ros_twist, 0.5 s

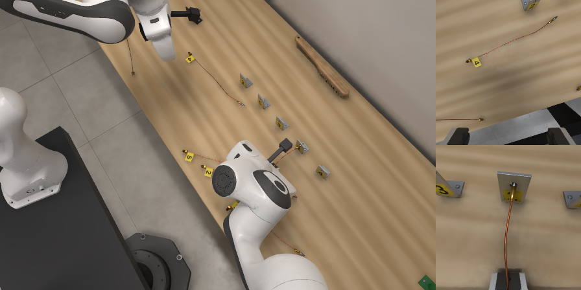R 655 -90 20, 60 6 -80, 10 -99 0, 2. L 589 328 211, 7 -6 -100, -33 -94 3, 80. Camera 402 -320 954, 16 37 -91, 83 -55 -8

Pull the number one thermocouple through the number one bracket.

right_twist: {linear: {x: 0.040, y: 0.002, z: 0.016}, angular: {x: -0.01, y: 0.00, z: -0.12}}
right_gripper: {position: 0.006}
left_twist: {linear: {x: 0.000, y: 0.000, z: 0.000}, angular: {x: 0.00, y: 0.00, z: 0.00}}
left_gripper: {position: 0.080}
